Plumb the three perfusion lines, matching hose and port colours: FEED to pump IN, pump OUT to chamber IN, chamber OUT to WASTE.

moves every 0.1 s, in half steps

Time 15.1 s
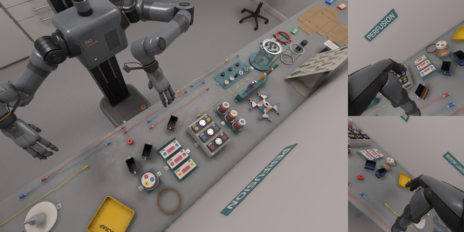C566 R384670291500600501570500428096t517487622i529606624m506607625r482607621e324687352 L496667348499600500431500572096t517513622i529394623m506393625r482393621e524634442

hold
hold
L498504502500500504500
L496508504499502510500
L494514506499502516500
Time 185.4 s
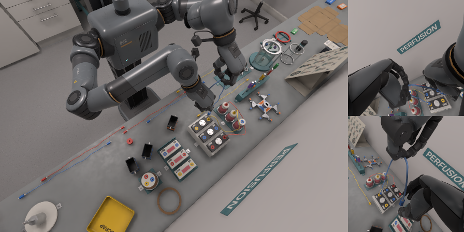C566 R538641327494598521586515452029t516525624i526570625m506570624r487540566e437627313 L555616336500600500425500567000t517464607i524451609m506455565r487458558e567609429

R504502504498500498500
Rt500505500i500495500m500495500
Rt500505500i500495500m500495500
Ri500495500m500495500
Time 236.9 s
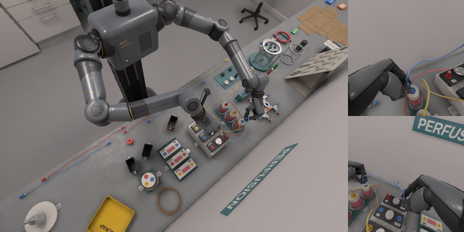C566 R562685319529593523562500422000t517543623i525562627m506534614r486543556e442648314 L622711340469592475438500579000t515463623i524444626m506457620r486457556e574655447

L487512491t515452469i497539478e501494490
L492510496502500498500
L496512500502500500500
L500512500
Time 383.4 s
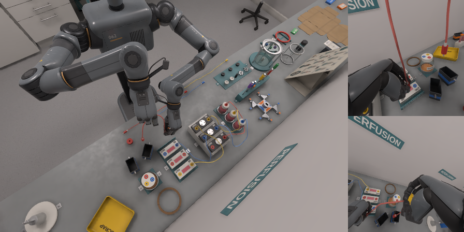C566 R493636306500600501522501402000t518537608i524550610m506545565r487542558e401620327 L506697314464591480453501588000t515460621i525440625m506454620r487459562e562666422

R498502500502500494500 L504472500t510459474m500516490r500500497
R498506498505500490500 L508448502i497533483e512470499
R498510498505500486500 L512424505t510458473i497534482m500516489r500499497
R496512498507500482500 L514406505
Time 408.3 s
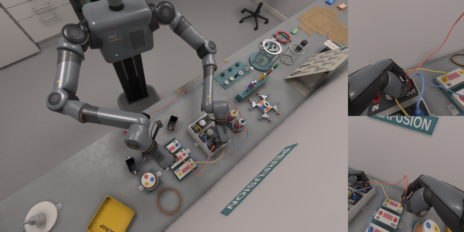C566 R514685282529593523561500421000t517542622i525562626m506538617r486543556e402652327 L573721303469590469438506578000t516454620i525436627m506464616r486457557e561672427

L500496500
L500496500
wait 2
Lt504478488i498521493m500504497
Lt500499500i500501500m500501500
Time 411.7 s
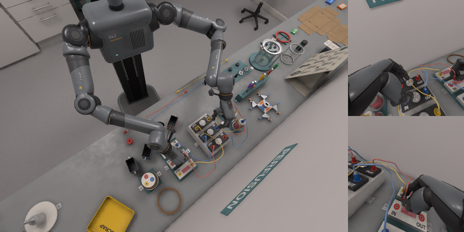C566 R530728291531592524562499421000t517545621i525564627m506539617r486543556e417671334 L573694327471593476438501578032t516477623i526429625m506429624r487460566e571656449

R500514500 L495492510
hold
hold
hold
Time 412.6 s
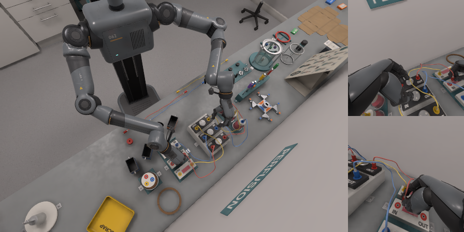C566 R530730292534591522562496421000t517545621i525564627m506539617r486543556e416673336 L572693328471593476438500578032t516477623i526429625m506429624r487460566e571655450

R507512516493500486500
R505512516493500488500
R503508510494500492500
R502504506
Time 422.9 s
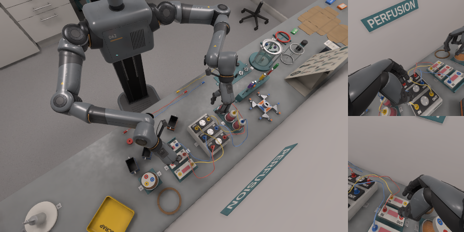C566 R516696287529594521559500419032t517523624i526572625m506571625r487540567e401656328 L566675339477597489454499589032t516477623i526429625m506429624r487460566e573642457

R413452509498508506500
R409456509498508506500
R409456509498508506500
R411456509498508506500e421462517
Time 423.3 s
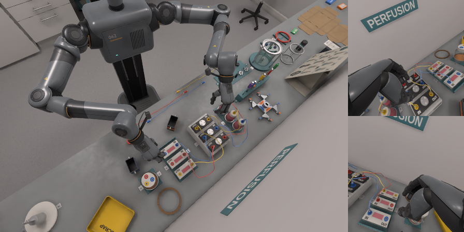C566 R496685289526595516553500415032t517523624i526572625m506571625r487540567e383650329 L566674339477597489454499589032t516477623i526429625m506429624r487460566e573642457

R411458509498510506500e425458521
R419460509498508506500e437460522
R431466508500506506500e447464523 Le500494502
R452478505500504504500
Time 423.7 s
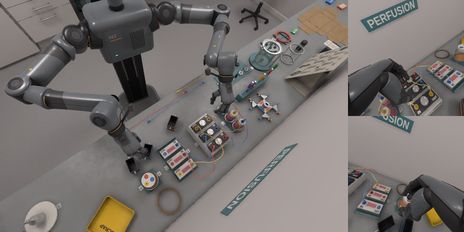C566 R478676291524596513548500412032t517523624i526572625m506571625r487540567e368641334 L566674339477597488454499589032t516477623i526429625m506429624r487460566e573642457

R470486502500502502500
R486494499
hold
hold
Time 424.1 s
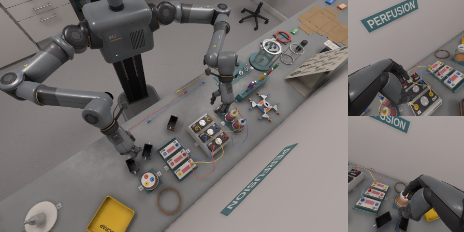C566 R474674291523597512547500412032t517523624i526572625m506571625r487540567e365639336 L566674339477597488454499589032t516477623i526429625m506429624r487460566e573642457

hold
B499500501
B491500505
B476500512
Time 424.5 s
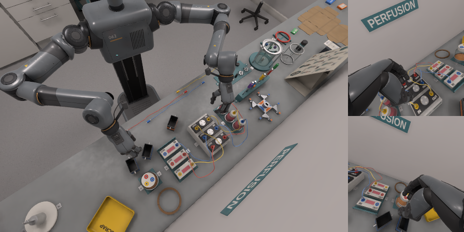C566 R475675292523597513548501412032t517523624i526572625m506571625r487540567e365639337 L566675341477597489453499588032t516477623i526429625m506429624r487460566e572642459

B461499519
B452499522
R493490518 L493490518 B450499522
B455500519
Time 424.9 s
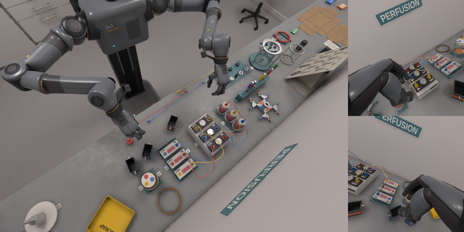C566 R476674313522597514554500416032t517523624i526572625m506571625r487540567e363639349 L563674368478597486447500585032t516477623i526429625m506429624r487460566e561641485

L500504492 B467500514
B483500508
R507508486
hold
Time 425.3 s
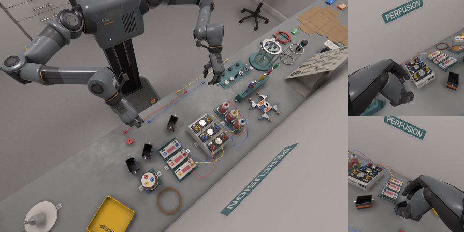C566 R474674321521597514556500417032t517523624i526572625m506571625r487540567e361639355 L560674379478597486445500583032t516477623i526429625m506429624r487460566e555642497

hold
hold
hold
hold
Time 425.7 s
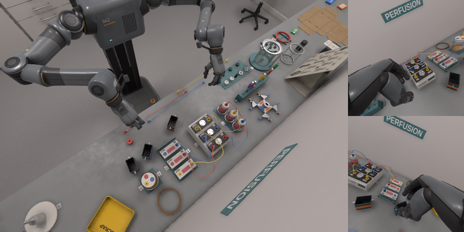C566 R475674321521597515556500417032t517523624i526572625m506571625r487540567e362639354 L560674379478597486445499583032t516477623i526429625m506429624r487460566e555642496

hold
hold
hold
hold
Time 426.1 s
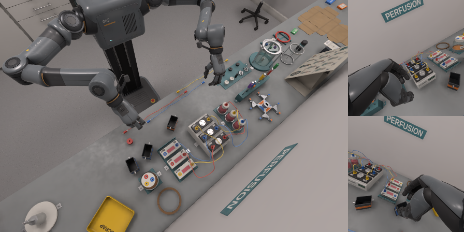C566 R475675321521597515556500417032t517523624i526572625m506571625r487540567e362639354 L561675379478597486444499583032t516477623i526429625m506429624r487460566e555642497

Rt500498500i500502500m500499499
Rt500490501i501511502m500489492
Rt500478501i502523502m500476475
Rt500470499i503528499m500475464
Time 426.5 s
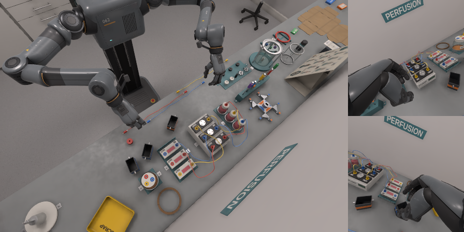C566 R475675321521597515556500417041t517513625i527584627m506559615r487540567e362639354 L561675379478597486444499583032t516477623i526429625m506429624r487460566e555642497

Rt500474496i502522496m500486464
Rm500497477
Rt500494498m500499489
Rm500499494
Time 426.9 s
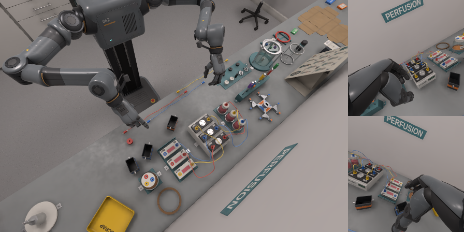C566 R475674321521597515556500417068t517488622i529602625m506545579r487540567e362639354 L561675379478597486444499583032t516477623i526429625m506429624r487460566e555642497

hold
hold
hold
hold
R502504504t500508502i500499500 L502498504
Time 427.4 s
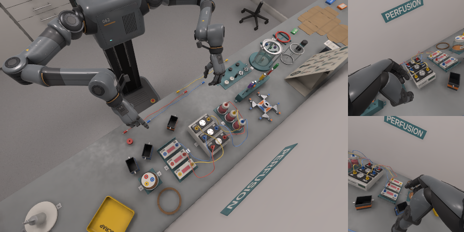C566 R475675321521597515556500417069t517488622i529602625m506544575r487540567e362639354 L561675379478597486444499583032t516477623i526429625m506429624r487460566e555642497

R505508510500502502500t500514502i499494500 L503496510
R509516519498502504500t500516498i499490500 L505492520498500502500
R515522523496502504500t500512495i499491499 L508488527498500504500
R518530529498504504500t500511489i499491494 L510486533498500504500
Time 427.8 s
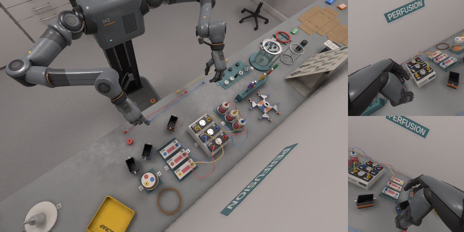C566 R478679325519597513555500416045t517506620i528591625m506544575r487540567e364641353 L562673383477596485444499583032t516477623i526429625m506429624r487460566e554639501

R520534531498504506500t500512486i499489487 L512486537498500504500
R522536531496504506500t500511489i499488485 L512486539498500504500
R524534530496506506500t500510494i499490489 L512486539498500504500
R524534530496504506500t500509498i499490495 L512486539498500504500
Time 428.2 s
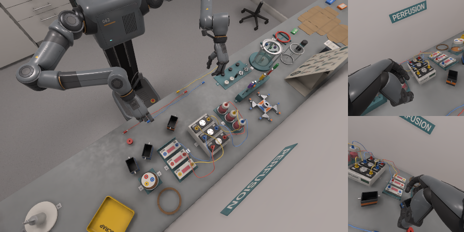C566 R483687332515598510552501414024t517519608i527576609m506544575r487540567e370646352 L565670392474595483444500583032t516477623i526429625m506429624r487460566e550631510

R524534530496504506500t500511500i499490499 L514484539498500504500
R524534532498504506500t501504500i500497500 L514484539498500504500
R522534531498504506500t501505498i500494497m500500498r500500499 L512486537
R520534531496504506500t500494500i500498500m500500499r500499500 L512486537498500504500
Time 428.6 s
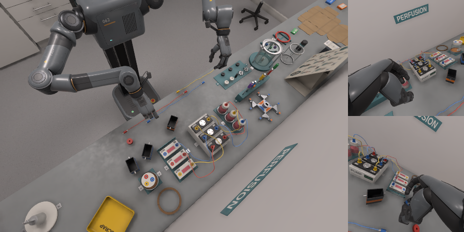C566 R488694339511599507549501413012t518527607i526568607m506544574r487540566e377652350 L567666400472594481445500583032t516477623i526429625m506429624r487460566e544618516

R520534533496504506500t500499500i500496501r500500501 L512486539
R518534535498504504500t500500501i500497502m500500501r500500501e534514498 L512484539498498504500
R516534537498506504500t500503500 L512484535
R514532537496504506500t500503499i500497499 L510486529498500502500
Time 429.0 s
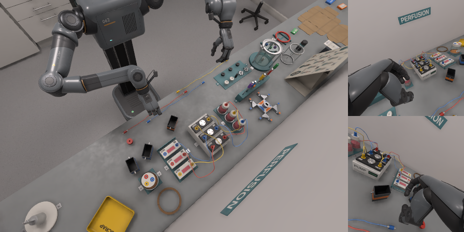C566 R491702347507600504546500411011t517526608i526564609m506544575r487540567e385656350 L570663408470593479444500583032t516477623i526429625m506429624r487460566e536606520

R514532537496504506500t501513495i499487493m500500498r500500498 L507492522
R516534537498504506500t500501500i500501500m500501500r500500499 L505496514500500502500
R516534535498504506500t500503499i500498499m500500499 L502498506500500502500
R514536533498504506500t499495502i500507503m500500501r500500501
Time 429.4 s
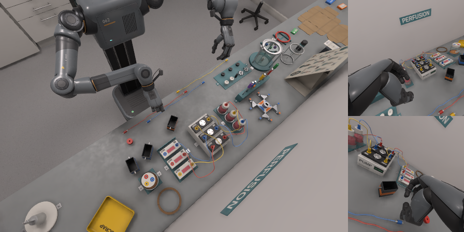C566 R495709354503600501543500410004t518531606i525560607m506544574r487540566e393661351 L571662410469593479444500583032t516477623i526429625m506429624r487460566e533603521

R514538531498504504500
R511542523498502504500 L500500500
R505546514t500499501
R502550506e506514506
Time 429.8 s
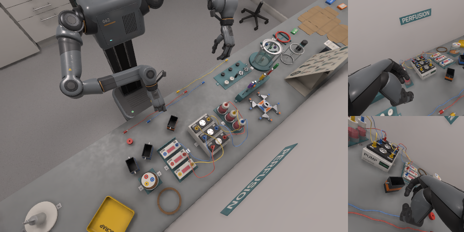C566 R496719359500600500542500409009t517529607i525564608m506544575r487540567e398666353 L571662410469593479444500583032t516477623i526429625m506429624r487460566e533603521

R500552502500502500500
R500552500
R500552500
R500546500
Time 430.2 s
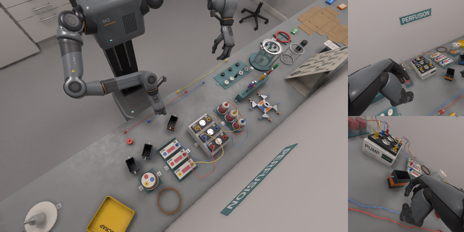C566 R497731359500600500541500409009t517529608i525564608m506544575r487540567e399670355 L571662410469593479444500583032t516477623i526429625m506429624r487460566e533603521

R500538500
R500528500
R500518500
R500508500
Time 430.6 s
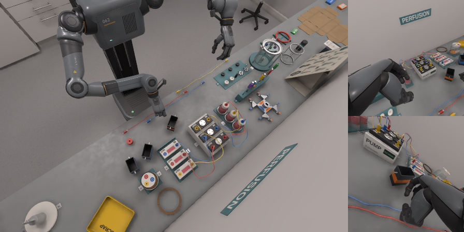C566 R497736359500600500541500409009t517529608i525564608m506544575r487540567e399673356 L571662410469593479444500583032t516477623i526429625m506429624r487460566e533603521

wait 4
L498500498
hold
hold
hold
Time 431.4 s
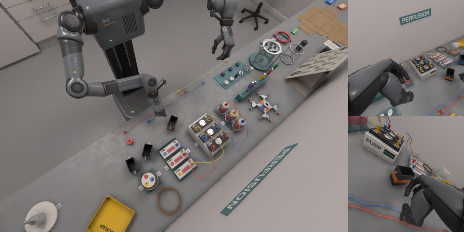C566 R497736359500600500541500409009t517529608i525564608m506544575r487540567e399673356 L571662410469593479444500583032t516477623i526429625m506429624r487460566e533603521

R498510500
R496522502e500502502
R496534504
R496542506
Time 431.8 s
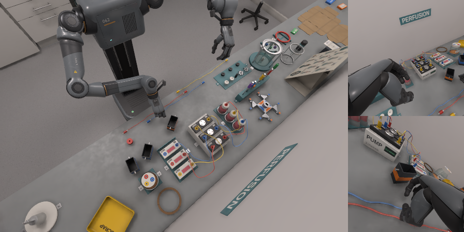C566 R496740359500600500541500409009t517529608i525564608m506544575r487540567e399674357 L571662410469593479444500583032t516477623i526429625m506429624r487460566e533603521

R494542506
R496532502
R498524500
R500520500
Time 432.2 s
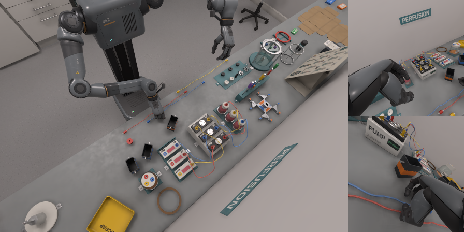C566 R495748360500600500541500409009t517529608i525564608m506544575r487540567e399677359 L571662410469593479444500583032t516477623i526429625m506429624r487460566e533603521

R500514500
R500512502
hold
hold
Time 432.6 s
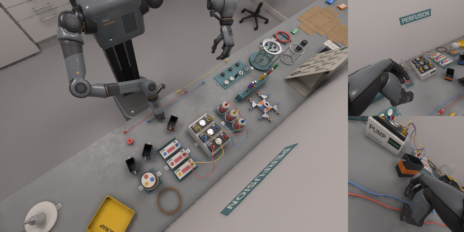C566 R495749360500600500541500409008t517529606i525564608m506544575r487540567e399678359 L570662410469593479444500583032t516477623i526429625m506429624r487460566e534603521

Ri500500501
Rt501499502i500501501
Rt501502501i500498501
R498508500t501504501i500496501
R498504500
Ri500495500
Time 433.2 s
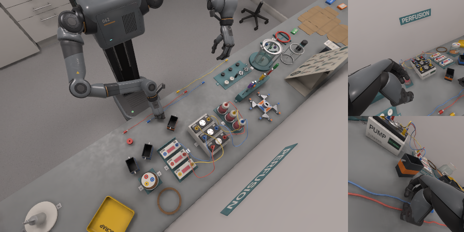C566 R495749360500600500541500409004t517531607i525560609m506544575r487540567e399678359 L570662410469593479444500583032t516477623i526429625m506429624r487460566e534603521

Rt500502500i499495500
Rt500502500i499495500
Rt500503500i499495500
Rt500503500i499495500
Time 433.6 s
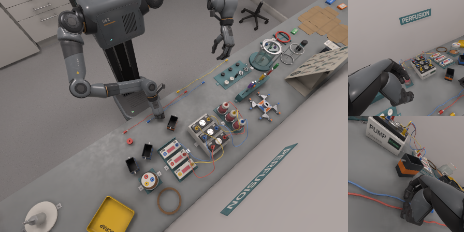C566 R495749360500600500541500409000t517533607i525554609m506544575r487540567e399678359 L571662410469593479444500583032t516477623i526429625m506429624r487460566e533603521

Rt500504500i499495500
Ri499496500
Rt500504501i499496500
R500500498t500504501i500497499
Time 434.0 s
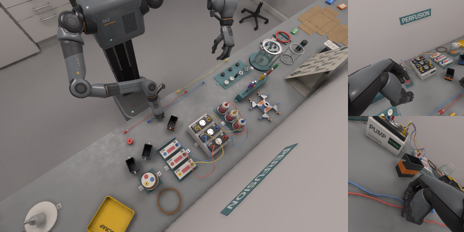C566 R495749360500600500541500409000t517536607i524550609m506544575r487540567e399678359 L571662410469593479444500583032t516477623i526429625m506429624r487460566e533603521

R500498498t501500500i500499499
R500492498t501503498i500496497m500500499r500500499e500490494
R500486500t501504498i500495497m500500497r500500497
R500480500
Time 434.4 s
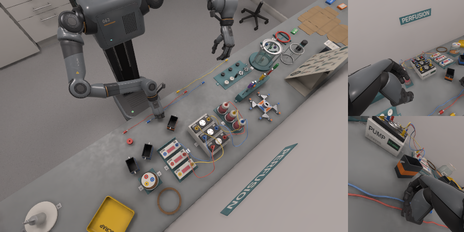C566 R495747360500600500541500409000t517536607i524549609m506544574r487540566e399677358 L571662410469593479444500583032t516477623i526429625m506429624r487460566e533603521

R498474500m500500497r500500497
R498466500m500500497r500500497
R500464500m500500497r500500497
R500478500m500500497r500500497
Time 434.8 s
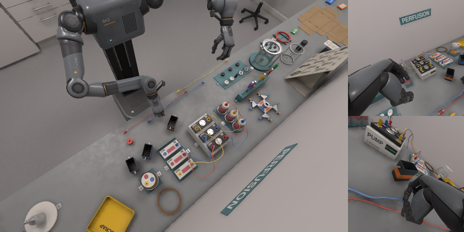C566 R495740360500600500541500409000t517536608i524549609m506544570r487540562e398675357 L571662410469593479444500583032t516477623i526429625m506429624r487460566e534603521

R500494500m500500497r500500497
Rm500500497r500501498
Rm500500497r500501498
R500498500r500501499
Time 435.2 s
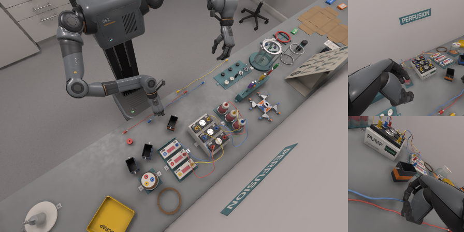C566 R495740360500600500541500409000t517536608i524549609m506544566r487541559e398674357 L571662410469593479444500583032t516477623i526429625m506429624r487460566e534603521

R500494500r500501499 L498502498
R500490500 L498504496
R500482500 L496508494
R500474500e500486492 L493510490
